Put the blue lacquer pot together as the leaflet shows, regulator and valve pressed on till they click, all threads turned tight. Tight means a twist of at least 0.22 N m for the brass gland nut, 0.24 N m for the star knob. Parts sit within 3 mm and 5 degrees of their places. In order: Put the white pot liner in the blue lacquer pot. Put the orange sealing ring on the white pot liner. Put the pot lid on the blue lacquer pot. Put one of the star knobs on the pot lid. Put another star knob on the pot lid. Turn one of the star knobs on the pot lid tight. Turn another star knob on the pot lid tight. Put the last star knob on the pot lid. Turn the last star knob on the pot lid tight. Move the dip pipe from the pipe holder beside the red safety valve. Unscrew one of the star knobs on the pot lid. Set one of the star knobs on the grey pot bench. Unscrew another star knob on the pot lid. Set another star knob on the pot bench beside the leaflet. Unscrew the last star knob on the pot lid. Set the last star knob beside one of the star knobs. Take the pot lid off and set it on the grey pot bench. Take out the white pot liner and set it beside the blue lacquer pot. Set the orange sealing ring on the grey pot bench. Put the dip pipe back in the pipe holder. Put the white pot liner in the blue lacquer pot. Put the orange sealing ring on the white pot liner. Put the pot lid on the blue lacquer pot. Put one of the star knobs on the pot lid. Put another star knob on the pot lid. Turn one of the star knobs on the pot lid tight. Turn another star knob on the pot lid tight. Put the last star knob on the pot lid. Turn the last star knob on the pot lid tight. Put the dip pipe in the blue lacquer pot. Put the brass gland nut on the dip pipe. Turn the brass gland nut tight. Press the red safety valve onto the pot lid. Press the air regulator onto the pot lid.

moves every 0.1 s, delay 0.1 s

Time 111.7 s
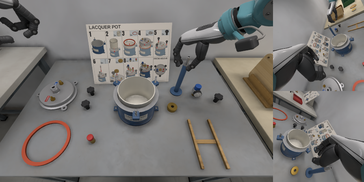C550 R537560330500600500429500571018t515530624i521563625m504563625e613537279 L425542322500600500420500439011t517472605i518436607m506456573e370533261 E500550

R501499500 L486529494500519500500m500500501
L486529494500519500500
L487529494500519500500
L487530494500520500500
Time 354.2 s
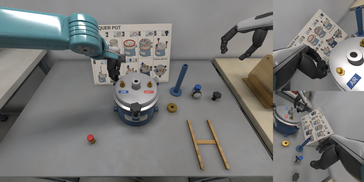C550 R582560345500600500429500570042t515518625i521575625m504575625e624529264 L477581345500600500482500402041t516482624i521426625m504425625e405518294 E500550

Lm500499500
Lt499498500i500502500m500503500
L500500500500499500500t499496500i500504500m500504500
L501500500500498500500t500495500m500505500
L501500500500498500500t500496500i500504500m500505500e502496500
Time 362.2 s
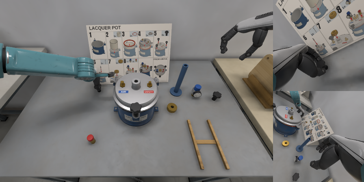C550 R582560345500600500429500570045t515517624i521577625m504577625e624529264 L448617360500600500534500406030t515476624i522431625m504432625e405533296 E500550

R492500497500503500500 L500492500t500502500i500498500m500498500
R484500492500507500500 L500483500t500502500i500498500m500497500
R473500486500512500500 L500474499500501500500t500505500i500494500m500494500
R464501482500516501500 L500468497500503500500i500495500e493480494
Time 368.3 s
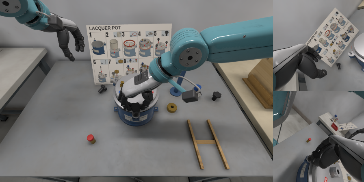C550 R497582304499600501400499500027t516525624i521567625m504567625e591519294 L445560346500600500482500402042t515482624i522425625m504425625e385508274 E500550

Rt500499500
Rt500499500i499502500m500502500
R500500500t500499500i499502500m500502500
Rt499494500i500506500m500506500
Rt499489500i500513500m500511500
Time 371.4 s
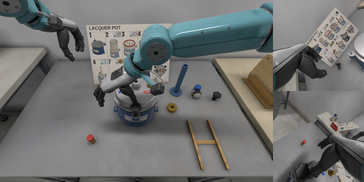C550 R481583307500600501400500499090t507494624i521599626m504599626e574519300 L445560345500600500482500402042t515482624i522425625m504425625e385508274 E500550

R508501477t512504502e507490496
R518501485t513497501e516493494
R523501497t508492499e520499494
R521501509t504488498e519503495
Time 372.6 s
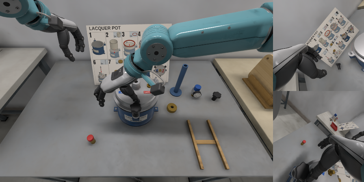C550 R480583306500600501400500499093t503491622i521599626m504599626e574519300 L445560346500600500482500402042t515482624i522425625m504425625e385508274 E500550

R507500477t512509503e508487495
R518501484t516503502e517493494
R524503494t516494501e523500494
R523503508t511487499e522504495
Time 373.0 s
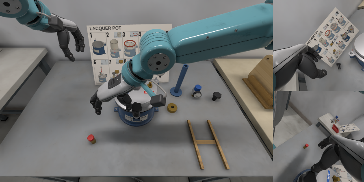C550 R484582300500600501400500499073t514512626i521599626m504599626e579516298 L445560346500600500482500402042t515482624i522425625m504425625e385508274 E500550

R517502518t504481498e515506497
R506501523t496482497
R494500523t490486498
R483500516t488494499
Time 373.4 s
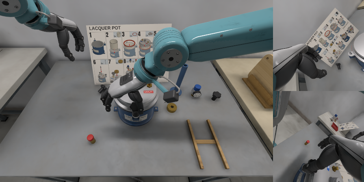C550 R488583307500600500400500501096t527486622i521599626m504599626e580519298 L445560346500600500482500402042t515482624i522425625m504425625e384508274 E500550

R477499505t488502501
R479499492t491510503
R484500482t498513504
R495500477t505514505e497489498
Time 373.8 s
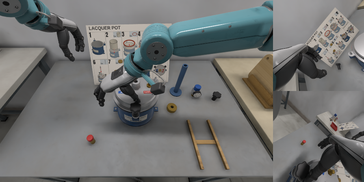C550 R481582307500600501400500499096t505484620i521599626m504599626e574519299 L445560345500600500482500402042t515482624i522425625m504425625e385508274 E500550

R507500477t513512505e507487495
R517501483t518507504e515492494
R523503491t522498503e521499494
R524503505t520486500e521505495
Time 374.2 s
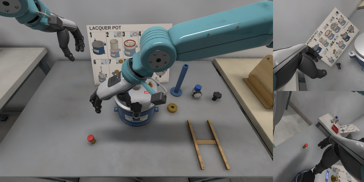C550 R483581300500600501400500498072t508513626i521599626m504599626e579516298 L445560345500600500482500402042t515482624i522425625m504425625e385508274 E500550

R520503516t512478497e518505496
R512502516t501477496
R505501509500500500500t494482496
Rt492489498
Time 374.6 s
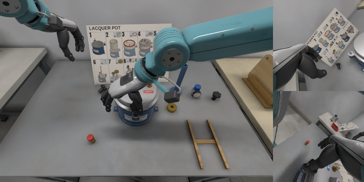C550 R489582304500600500400500500091t528493624i521599626m504599626e582517297 L445560345500600500482500402042t515482624i522425625m504425625e384508274 E500550

Rt491499500
R499500501t492505502
R495500509t494508502
R490499515
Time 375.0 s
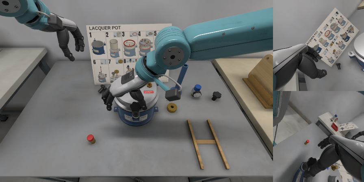C550 R489582305500600500400500500096t518488623i521599626m504599626e582518297 L445560345500600500482500402042t515482624i522425625m504425625e385508274 E500550

R483499512t496508502
R477500504t497510502
R479500492t500511502
R485500482t503510502
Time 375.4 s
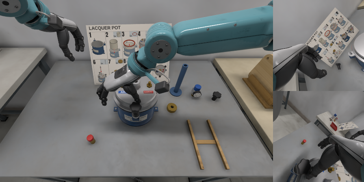C550 R482582308500600500400500499093t510492624i521599626m504599626e575519299 L445560345500600500482500402042t515482624i522425625m504425625e385508274 E500550

R497500478t506506501e496486497
R507501477t510503501e506487495
R517501486t510496500e517493494
R523501496t508492500
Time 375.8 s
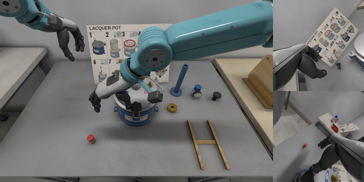C550 R482582301500600500400500499078t514506625i521599626m504599626e576515298 L445560346500600500482500402042t515482624i522425625m504425625e385508274 E500550

R522501508t504487499
R516501517t497485498
R504501523t493487498
R493500523t491491498
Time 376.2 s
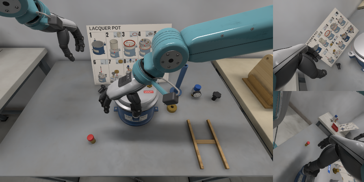C550 R488582305500600500400500500095t526490623i521599626m504599626e582518298 L445560346500600500482500402042t515482624i522425625m504425625e384508274 E500550

R483500515t490499500
R479500503t492503500
R481500491t494505501e482493503
R487500483t497507501e489489500
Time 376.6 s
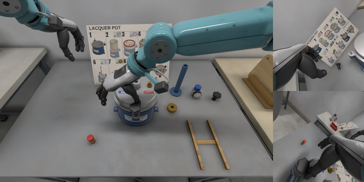C550 R482582308500600500400500500096t512488623i521599626m504599626e575518299 L445560346500600500482500402042t515482624i522425625m504425625e385508274 E500550

R498500479t501505501e499488497
R508501479t505503501
R517502485t510499501
R523502493t513494501
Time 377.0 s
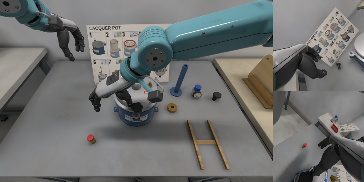C550 R481582302500600501400500499080t502504624i521599626m504599626e576515298 L445560346500600500482500402042t515482624i522425625m504425625e385508274 E500550

R524503504t516486500
R521505510t517476499
R517506509t518467497
Rt516459494
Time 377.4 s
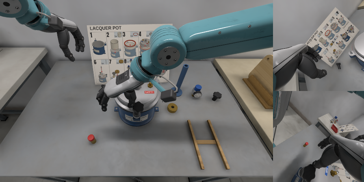C550 R487581304499600501400499498061t512523626i521599626m504599626e582517298 L445560346500600500482500402042t515482624i522425625m504425625e385508274 E500550

Rt514452492
Rt512447489
Rt505465495i500498500m500498500
R518507497t500482498i500492500m500492500
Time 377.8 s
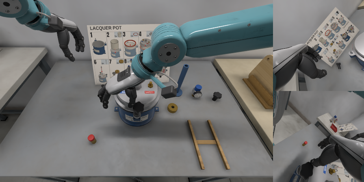C550 R487580305499600501400499499063t517522627i521599626m504599626e582517297 L445560346500600500482500402042t515482624i522425625m504425625e386508274 E500550

R523507498t499487498i500489500m500489500
R523507499t500488500i500489500m500488500
R521506499t500484502i500490500m500488500
R520506498i500489500m500488500e514499494
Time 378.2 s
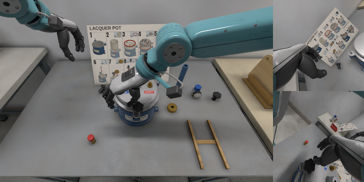C550 R490581305499600501400499499032t515540620i521587626m505587626e585518296 L445560346500600500482500402042t515482624i522425625m504425625e385508274 E500550

R520505498t501479505i500500499m499500500e514500494
R519505498t501471507i500494500m500495500e515501494
R518505498t502463508i500496500
R516505497t503454508
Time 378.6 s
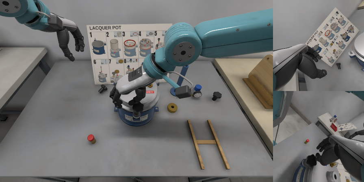C550 R494580305499600501400499500016t514549616i521580625m504580626e589517294 L445560346500600500482500402042t515482624i522425625m504425625e385508274 E500550

Rt504446508
Rt506440506
Rt508435505
Rt509434503
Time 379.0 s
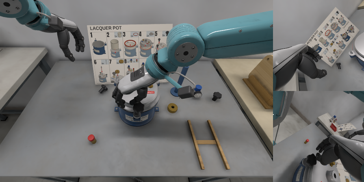C550 R494580305498600501400498499015t512547618i521576626m504577626e590517294 L445561346500600500482500402042t515482624i522425625m504425625e386508274 E500550

Rt509435502
Rt511435500
Rt512436500
Rt515436500
Rt515438500
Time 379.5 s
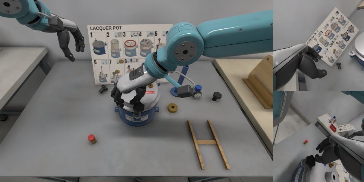C550 R494579305497600502400497499017t512544620i521576626m504577626e590517294 L445561346500600500482500402042t515482624i522425625m504425625e386508274 E500550

Rt515439500
Rt515446502i500499500m500499500
Rt505477506i500494500m500494500
R518509494498499497500t502483505
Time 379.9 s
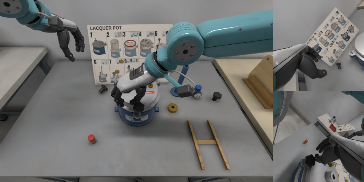C550 R494580306498600502400498499013t514547619i521575626m504575626e590517294 L445561346500600500482500402042t515482624i522425625m504425625e386508274 E500550

Rt502483506i500494500m500494500
R512506496499498498500t503481508i500494500m500494500
R509505496499497498500t503482509i500494500m500494500
R509504496499496498500t503482509i500494500m500494500
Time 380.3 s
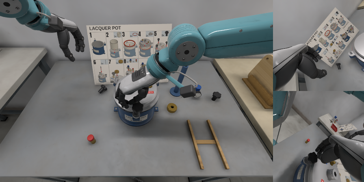C550 R496581305499600501400499495000t511556616i521566626m505566626e590519294 L445560346500600500482500402042t515482624i522425625m504425625e385508274 E500550

R508504497499495499500t503483509i500494500m500494500
R507504497499493499500t504483509i500494500m500494500
R507504496499491499500t504484508i500494499m500493499
R507505497500488498500t504486508i500493500m500492499
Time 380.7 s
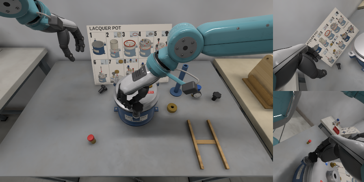C550 R496580305498600500401498484000t511557617i521560626m504563627e590521295 L445560346500600500482500402042t515482624i522425625m504425625e385508274 E500550

R507505497500485498500i500493499m500491498
R507505497499482498500i500499499m500491498
R507505497499476498500m500490498
R508504497500468498500i500499499m500489498e483515509
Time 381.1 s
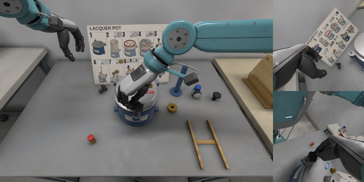C550 R496580305499600501410499456000t509556619i521561626m504561629e586527298 L445560346500600500482500402042t515482624i522425625m504425625e385508274 E500550

R508504498500463499500i500496499m500494497e477512510
R508504498499461498500t507494503i500491498m501492495e474511509
R509504498500461498500t507501499i499486495m501491494e470509509
R509504498500461498500t508506497i499483494m501490494e469506507
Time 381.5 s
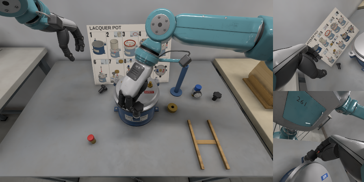C550 R496579304498600500447499415000t508554619i521561626m504559627e575531302 L445560345500600500482500402042t515482624i522425625m504425625e385507274 E500550

R509504499500461498500e469504505
R510503501500461498500t508505498e467502504
R510503501501470498500i500486495
R510503502501485498500
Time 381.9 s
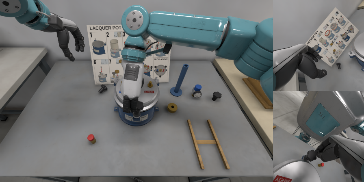C550 R496579303498600499490499400000t510554619i520559626m504559627e562532304 L445560345500600500482500402042t515482624i522425625m504425625e386508274 E500550

hold
R511503504
R502500501500500500500
hold
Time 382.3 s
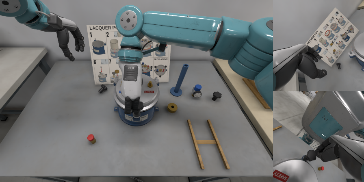C550 R495579303497600499491499400000t511554619i521557625m504559627e560532304 L445560345500600500482500402042t515482624i522425625m504425625e385508274 E500550

hold
Rm500490496
hold
Rt505505498
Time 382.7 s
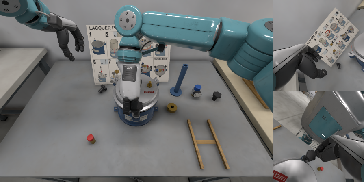C550 R495579303497600499491499400000t512553620i521557625m504558627e560532304 L445560345500600500482500402042t515482624i522425625m504425625e385508274 E500550

R501499501t504497501i500495498m501497497
R498497499t504478504i500510500m500511499
R498491499t504468505i500520501m500520500
R499485499t502464504i500521501m500516500
R500485500500502500500t502468501i500514500m500512499
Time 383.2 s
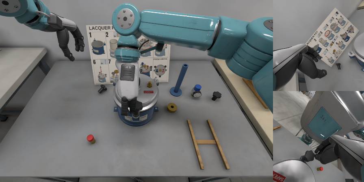C550 R493577302497600499491499400024t515532624i521570626m504571626e558531304 L445560345500600500482500402042t515482624i522425625m504425625e385508274 E500550

R501487500500505500500t500486500
R502493501500507500500t500496500m500504500e508493499
R502498501500509499500t499502500
R502501501500509499500
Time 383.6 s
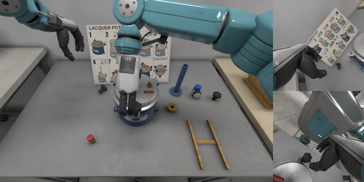C550 R494572303497600500484499401052t515512624i521579625m504579625e561528303 L445560345500600500482500402042t515482624i522425625m504425625e385508274 E500550

R502501501500509500500
R502501501500509500500t500501500
R502500501500509500500
R503500501500509500500
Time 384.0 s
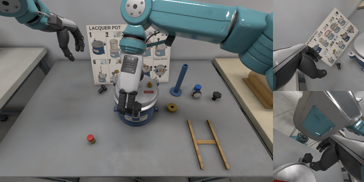C550 R495573303498600500469499405051t515514624i521579625m504579625e565528303 L445560345500600500482500402042t515482624i522425625m504425625e385508274 E500550

R502501501500509500500
R502501501500509499500
R502501501500509499500
R502500501500509500500e510496498
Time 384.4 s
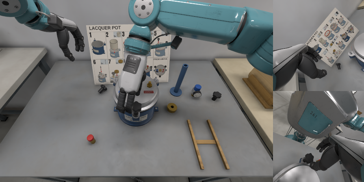C550 R496573303499600500456500410050t515514624i521579625m504579625e569528302 L445560345500600500482500402042t515482624i522425625m504425625e385508274 E500550

R503500501500509500500
R502500501500509500500
R502501501500509500500
R502501501500509500500
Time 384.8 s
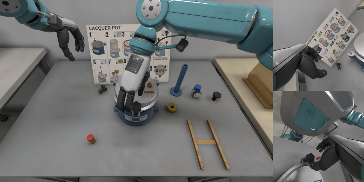C550 R497573304499600500446500416050t515514624i521579625m504579625e573527302 L445560346500600500482500402042t515482624i522425625m504425625e385508274 E500550

R502501501500509500500
R502501501500509500500
R502501501500509499500
R502500501500508499500
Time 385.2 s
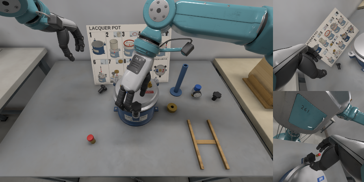C550 R497574304500600501435500424050t515514624i521579625m504579625e577527301 L445560345500600500482500402042t515482624i522425625m504425625e385508274 E500550

R502500501500507500500
hold
R500500500500502500500
hold
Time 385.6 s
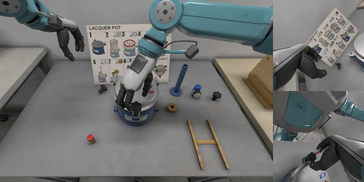C550 R498574305500600501429501429050t515514624i521579625m504579625e579527300 L445560346500600500482500402042t515482624i522425625m504425625e385508274 E500550

R500500500
hold
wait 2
R499505499t500504500i500496500m500496500e500499500
R499510499t500505500i500497500m500498500e501502500
